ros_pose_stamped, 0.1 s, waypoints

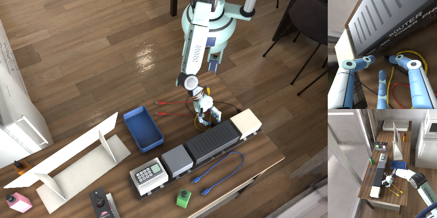R 612 160 54, 18 61 -77, -23 -74 -64, 38, tips 0 -28 147, 23 13 147, -24 14 147. Base. Camera 1274 105 1190, -49 -14 -86, -28 96 0
pose: {position: {x: 0.6118, y: 0.1604, z: 0.0541}, orientation: {x: -0.931, y: 0.138, z: -0.046, w: 0.335}}
gripper: {position: 0.0384}
thumb: {thumb_x: 0.0000, thumb_y: -0.0276, thumb_z: 0.1470}
index: {index_x: 0.0232, index_y: 0.0134, index_z: 0.1469}
middle: {middle_x: -0.0235, middle_y: 0.0136, middle_z: 0.1466}
base: {forward: 0.0000, left: 0.0000, turn_left: 0.000}

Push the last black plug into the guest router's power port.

pose: {position: {x: 0.6125, y: 0.1649, z: 0.0431}, orientation: {x: -0.931, y: 0.135, z: -0.047, w: 0.337}}
gripper: {position: 0.0434}
thumb: {thumb_x: 0.0000, thumb_y: -0.0295, thumb_z: 0.1470}
index: {index_x: 0.0257, index_y: 0.0149, index_z: 0.1469}
middle: {middle_x: -0.0260, middle_y: 0.0152, middle_z: 0.1466}
base: {forward: 0.0000, left: -0.0004, turn_left: 0.001}
